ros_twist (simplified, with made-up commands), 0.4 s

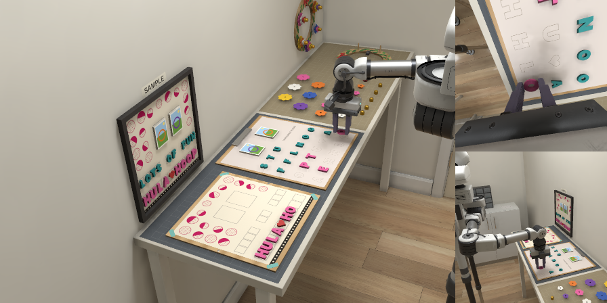R 567 -305 43, 0 -1 -100, 100 2 0, 29. Base. Camera 135 1134 929, 44 -72 -54, -87 -48 -7

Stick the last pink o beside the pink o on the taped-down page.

twist: {linear: {x: 0.006, y: 0.232, z: 0.011}, angular: {x: 0.00, y: 0.00, z: 0.00}}
gripper: {position: 0.025}
cmd_vel: {linear: {x: 0.000, y: 0.000}, angular: {z: 0.000}}
